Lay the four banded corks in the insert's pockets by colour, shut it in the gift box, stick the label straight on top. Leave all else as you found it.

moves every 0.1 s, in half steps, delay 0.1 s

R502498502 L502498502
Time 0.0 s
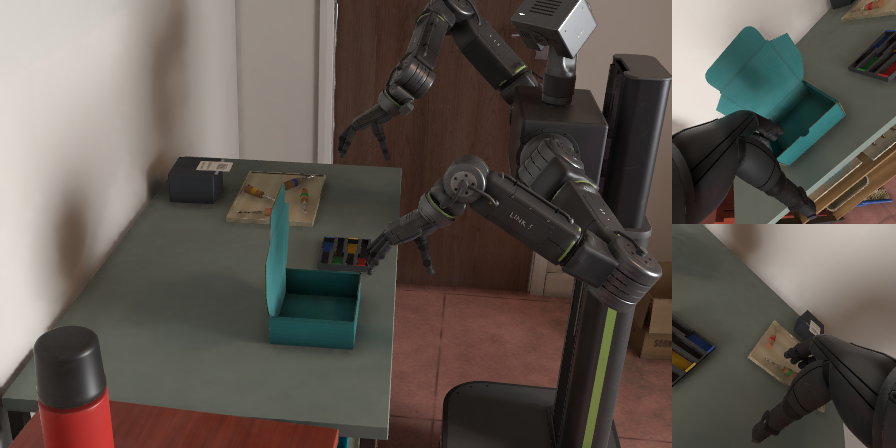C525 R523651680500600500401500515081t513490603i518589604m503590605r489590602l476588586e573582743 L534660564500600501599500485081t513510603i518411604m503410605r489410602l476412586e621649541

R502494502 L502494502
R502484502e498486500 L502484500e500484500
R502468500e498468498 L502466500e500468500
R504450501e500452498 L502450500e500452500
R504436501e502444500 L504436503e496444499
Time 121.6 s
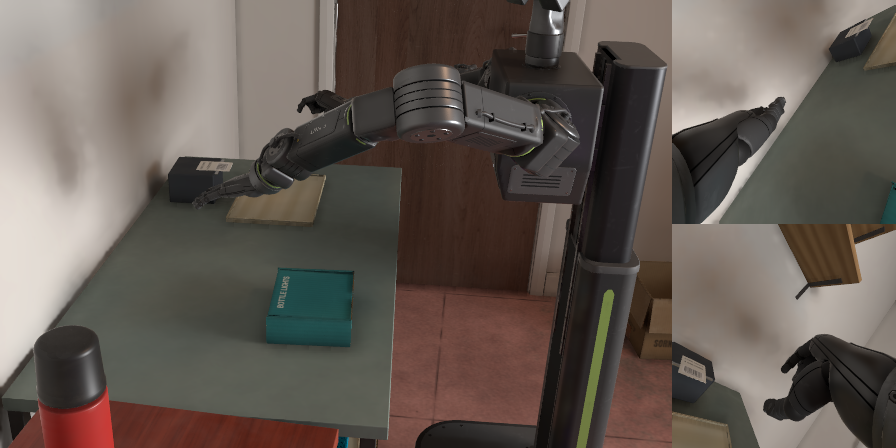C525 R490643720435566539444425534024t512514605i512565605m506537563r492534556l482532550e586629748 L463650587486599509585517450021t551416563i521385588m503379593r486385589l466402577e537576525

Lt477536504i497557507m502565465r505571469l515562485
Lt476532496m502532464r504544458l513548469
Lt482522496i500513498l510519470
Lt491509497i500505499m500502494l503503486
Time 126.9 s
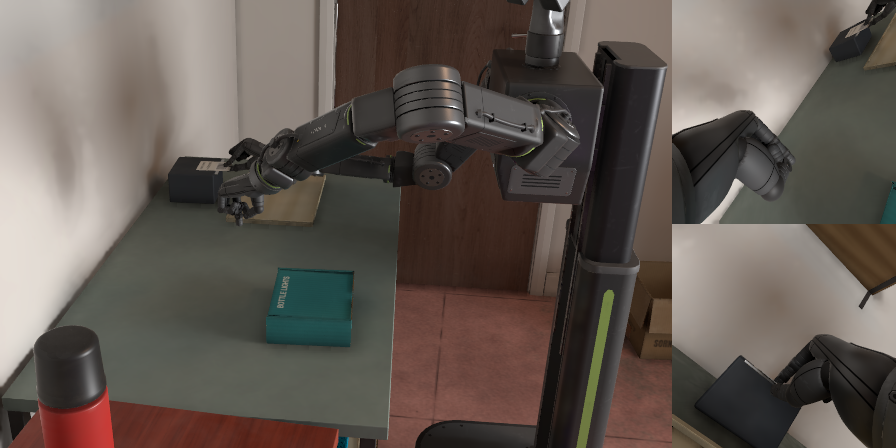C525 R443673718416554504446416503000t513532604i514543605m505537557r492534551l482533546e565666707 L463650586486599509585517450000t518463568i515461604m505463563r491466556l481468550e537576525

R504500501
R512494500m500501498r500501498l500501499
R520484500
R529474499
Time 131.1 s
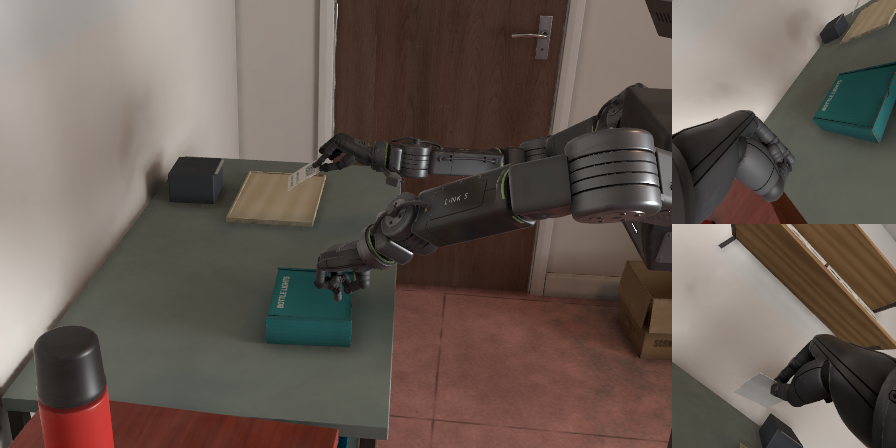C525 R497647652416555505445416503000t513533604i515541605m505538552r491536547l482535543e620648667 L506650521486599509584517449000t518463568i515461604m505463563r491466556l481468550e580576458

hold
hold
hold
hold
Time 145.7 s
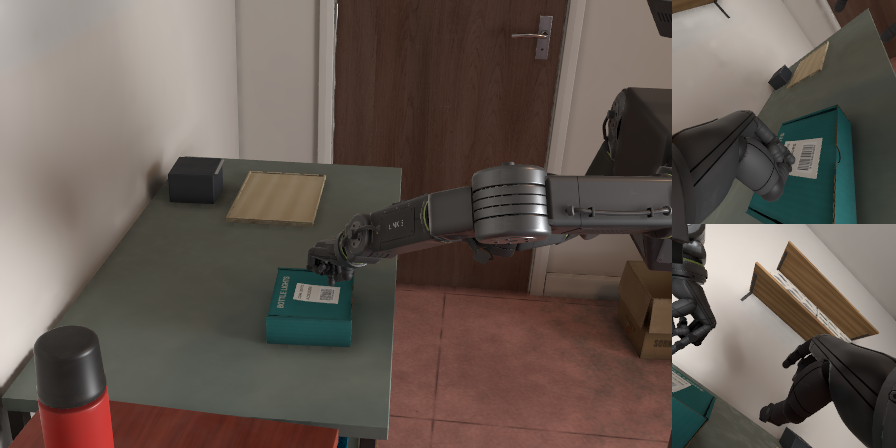C525 R536658603409541505459409503041t512503605i513576606m506537562r492534555l482533550e642669650 L504668566486597520555524420000t518463568i515461604m505463563r491466556l481468550e560597486

L476438362496474497500
L478444372496476497500
L484450387496480497500
L487462412496484497500
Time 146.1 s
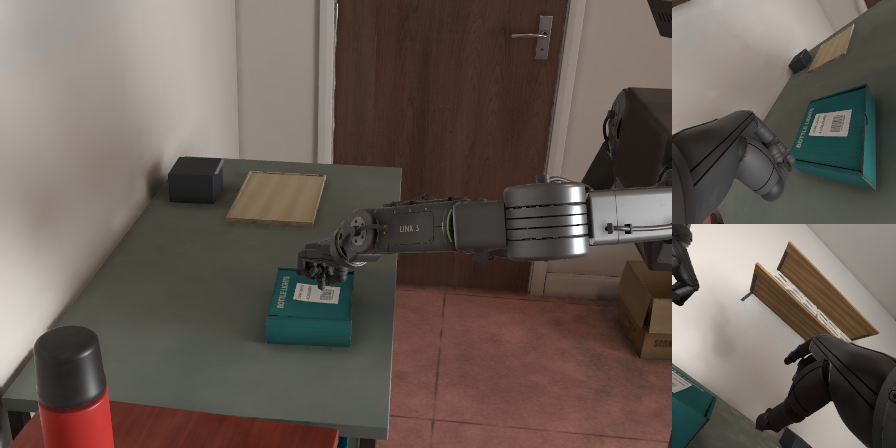C525 R536658603409541505459409503048t513498605i513581606m506537562r492534555l482533550e642669650 L500659544485597516566522428000t518463568i515461604m505463563r491466556l481468550e567594469

L491472435496488497500e522490467
L495482462e511490486
hold
hold
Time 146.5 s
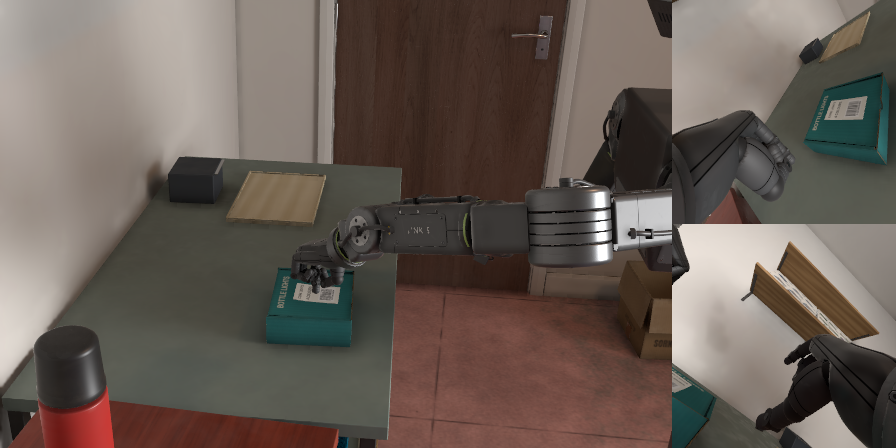C525 R536658603409541505459409503048t513498605i513581606m506537562r492534555l482533550e642669650 L498654534485598514571520433000t518463568i515461604m505463563r491466556l481468550e571592462

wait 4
R504498501
hold
R504498499
hold
hold
hold
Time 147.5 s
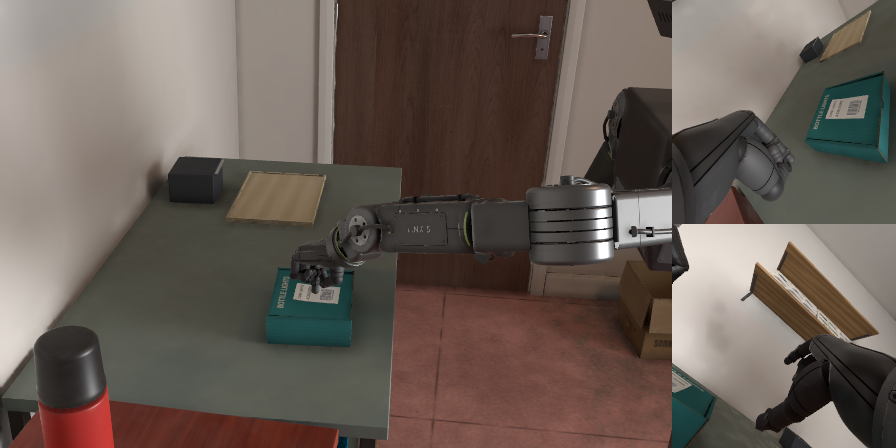C525 R536658603409541505459409503048t513498605i513581606m506537562r492534555l482533550e642669650 L498654534485598514571520433000t518463568i515461604m505463563r491466556l481468550e571592462

Li500499501
Lt500499506i499492502m500500503r500500501
Lt498507524i499476504m499499517r500501511l500501504
Lt496527536i500464503m498482535r499493531l500500522
Lt496543528i502461498m499454537r498463544l498479538
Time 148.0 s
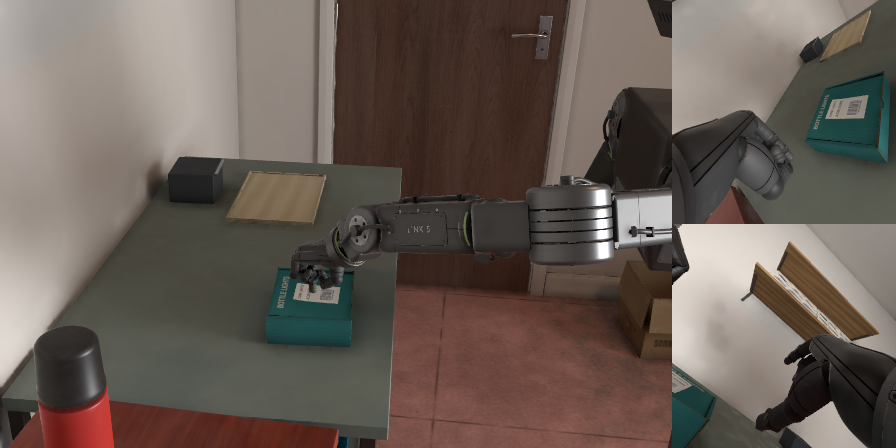C525 R536658603409541505459409503048t513498605i513581606m506537562r492534555l482533550e643669650 L498654534485598514571520433000t517463577i514451607m505464569r491467559l481468551e571592462

Lt497538512i502478497m499455523r498449534l494454533
Lt499523499i503486496m500470506r499457513l495447511
Lt499510498m500485500r500479500l498466497
Lr500489498l500485495
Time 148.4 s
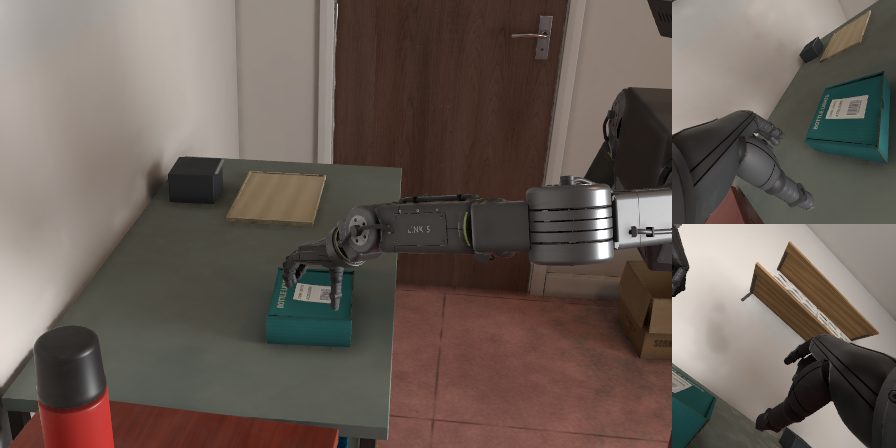C525 R536658603409541505459409503048t513498605i513581606m506537562r492534555l482533550e643669650 L498654534485598514571520433076t513506604i516417606m503418606r489421604l477427592e571592462

hold
Ll500498499
hold
hold
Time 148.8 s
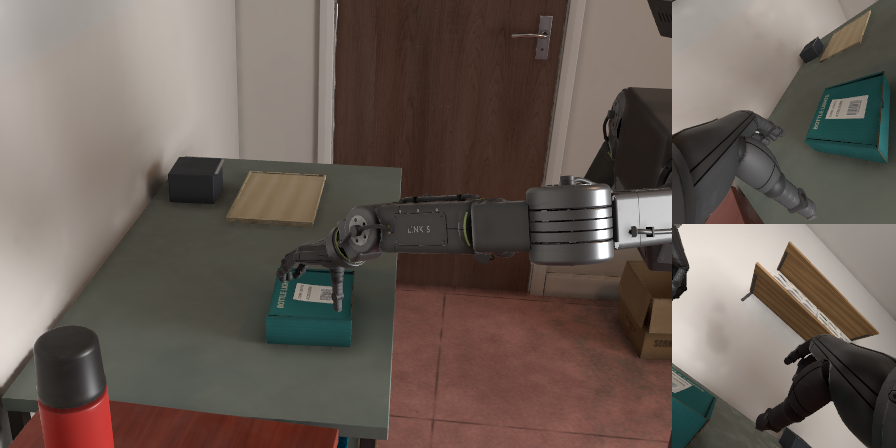C525 R536658603409541505459409503048t513498605i513581606m506537562r492534555l482533550e643669650 L498654534485598514571520433081t512511603i517415605m503411606r489410602l477414587e571592462

hold
hold
hold
hold
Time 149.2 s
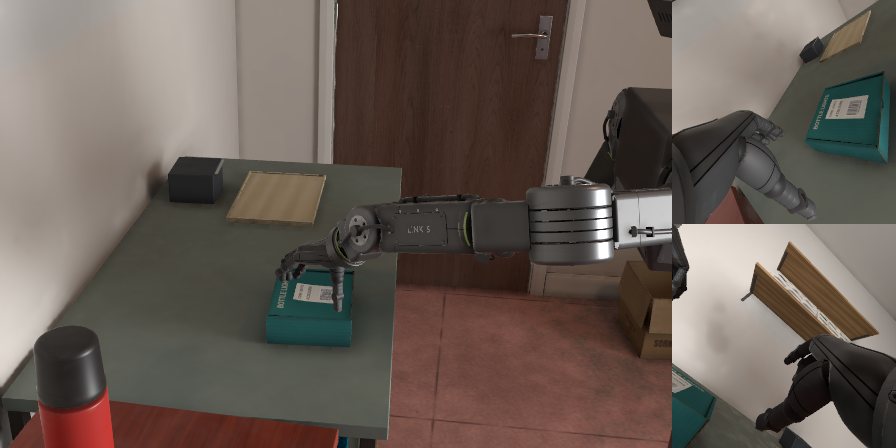C525 R536658603409541505459409503048t513498605i513581606m506537562r492534555l482533550e643669650 L498654534485598514571520433081t512511603i517415605m503411606r489410602l476412586e571592462

hold
hold
hold
hold
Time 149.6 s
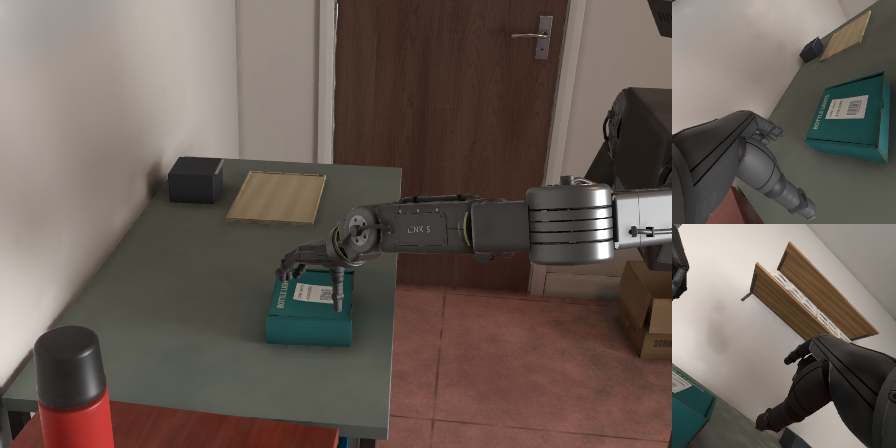C525 R536658603409541505459409503048t513498605i513581606m506537562r492534555l482533550e643669650 L498654534485598514571520433081t512511603i517415605m503411606r489410602l476412586e571592462

done
